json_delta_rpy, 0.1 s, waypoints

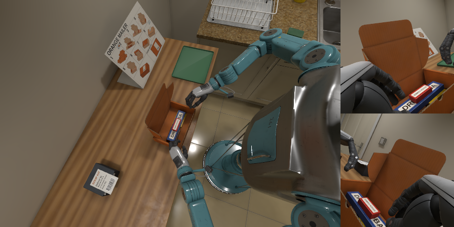R 429 -103 1020, 23 47 -85, 81 39 43, 4, tips 16 39 123, 21 57 124, 4 59 125. L 426 108 1018, 6 -60 -80, -88 35 -33, 21, tips 15 -29 124, 22 -64 125, 4 -65 125. Base. Camera 378 243 1762, 18 -34 -92, -94 -32 -7

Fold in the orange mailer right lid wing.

{"right": {"position": {"x": 25.7, "y": -44.1, "z": 10.0}, "rotation": {"roll": -1.4, "pitch": -12.2, "yaw": 15.5}, "grip": 0.00, "thumb": {"thumb_x": -0.5, "thumb_y": 3.0, "thumb_z": 1.0}, "index": {"index_x": 0.1, "index_y": -4.2, "index_z": 0.9}, "middle": {"middle_x": 0.0, "middle_y": -6.0, "middle_z": 0.5}}, "left": {"position": {"x": -7.6, "y": -39.6, "z": -20.0}, "rotation": {"roll": -6.0, "pitch": 11.2, "yaw": 14.9}, "thumb": {"thumb_x": -0.2, "thumb_y": -0.3, "thumb_z": -0.4}, "middle": {"middle_x": 0.0, "middle_y": 0.6, "middle_z": -0.2}}, "base": {"forward": 0.4, "left": 0.1, "turn_left": 0.0}}
